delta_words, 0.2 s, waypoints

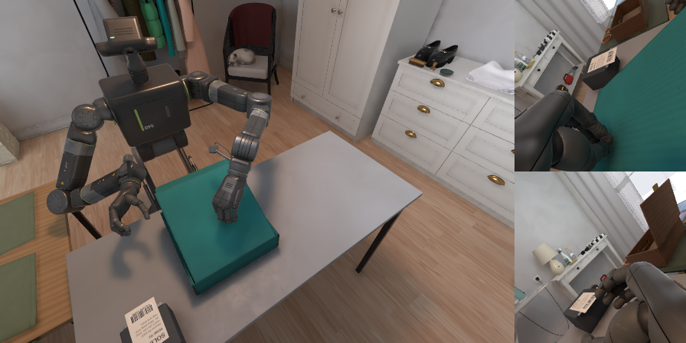R -372 627 415, 74 19 -64, -62 -16 -77, 47, tips 15 15 124, 21 78 125, 4 77 125, -13 79 121, -28 80 110. L -111 634 441, -6 99 -13, 43 14 89, 0, tips 14 -44 123, 21 -51 126, 4 -50 125, -13 -51 122, -28 -52 110. Base. Camera 782, -1 71 71, 100 1 0

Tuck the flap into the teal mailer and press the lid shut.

R right 0t500500501i500501500m500500500r500501501l500500500 L left 2 down 6 away 3 tipaway 0t501499500i500502499m500501500r500499500l500500500 B500500500
